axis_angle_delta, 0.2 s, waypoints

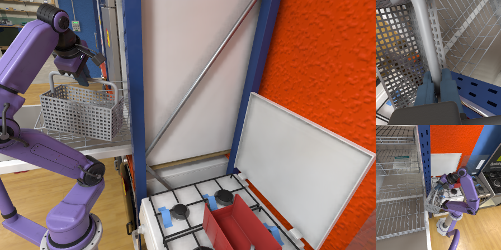R 228 97 563, 51 27 -82, 80 18 56, 11. Camera -257 -428 769, 83 29 -47, 36 -93 7

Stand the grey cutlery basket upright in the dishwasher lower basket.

position: 1.0 4.0 0.2; rotation: -0.15 -0.06 0.99 4.9; gripper: 0.0
